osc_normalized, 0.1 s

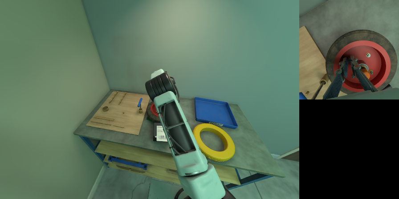R 638 188 987, 1 0 -100, -20 -98 0, 12. Base. Camera 2 151 1593, 74 14 -65, 19 -98 0

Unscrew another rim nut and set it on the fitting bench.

[0.000, 0.000, 0.000, -0.007, -0.001, 0.320, 1.00, 0.000, 0.000, 0.000]
